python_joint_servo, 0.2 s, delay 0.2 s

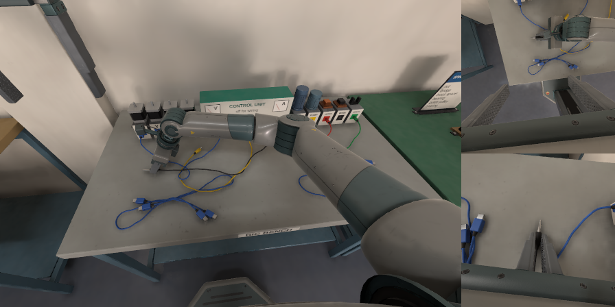R joints 71 2 -85 83 -108 61 -5, 587 232 19, 6 50 -86, 99 -11 0, 13. L joints 141 48 -107 113 128 -98 62, 455 258 423, 0 0 -100, 0 -100 0, 128. Torso joints 729. Base. Camera 133 -7 591, 65 -8 -75, -12 -99 0
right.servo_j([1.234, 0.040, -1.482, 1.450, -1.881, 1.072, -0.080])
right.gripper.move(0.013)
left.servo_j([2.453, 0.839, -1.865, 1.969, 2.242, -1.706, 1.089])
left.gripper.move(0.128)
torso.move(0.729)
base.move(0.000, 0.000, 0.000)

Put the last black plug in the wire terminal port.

right.servo_j([1.270, 0.045, -1.462, 1.479, -1.857, 1.104, -0.060])
right.gripper.move(0.000)
